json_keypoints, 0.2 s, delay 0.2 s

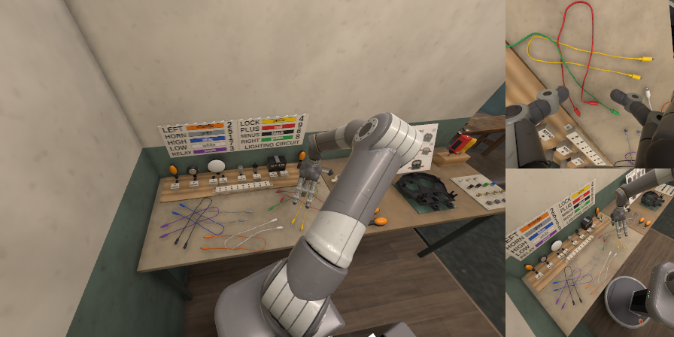R 462 -381 122, -7 8 -99, -69 71 10, 64, tips 0 -44 170, 30 125 157, 0 43 172, -30 124 157. Base. Camera 14 123 890, 64 -29 -71, -41 -91 0
{"arm": {"points": [470.3, -389.8, 241.4, 490.8, -410.6, 117.7, 432.5, -350.8, 126.5], "thumb": [0.0, -44.3, 169.8], "index": [30.3, 124.7, 156.8], "middle": [0.0, 42.9, 172.0], "ring": [-30.3, 124.4, 156.9]}, "base": [0.0, 0.0, 0.000]}

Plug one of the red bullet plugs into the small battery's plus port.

{"arm": {"points": [479.1, -390.9, 249.2, 488.8, -404.9, 124.9, 443.5, -349.2, 136.4], "thumb": [0.0, -38.3, 163.8], "index": [30.3, 125.0, 156.5], "middle": [0.0, 31.9, 160.0]}}
